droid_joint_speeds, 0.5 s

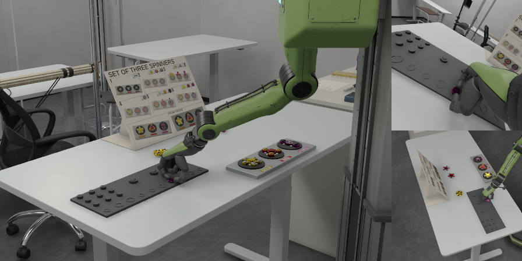R joints -12 24 76 -32 53, 384 -384 6, 8 10 -99, 78 -63 0, 9, tips 17 29 106, 18 62 107, 7 44 73, -10 40 65. Torso joints 907. Camera 283 1114 668, 2 -95 -32, -100 -2 0

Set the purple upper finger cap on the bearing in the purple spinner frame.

[-0.05, 0.03, 0.12, -0.08, 0.05, 0.96, -0.001, 0.004, 0.000, -0.002, -0.006, -0.001, 0.000, 0.000, -0.008, 0.000, 0.002, -0.006, 0.000]
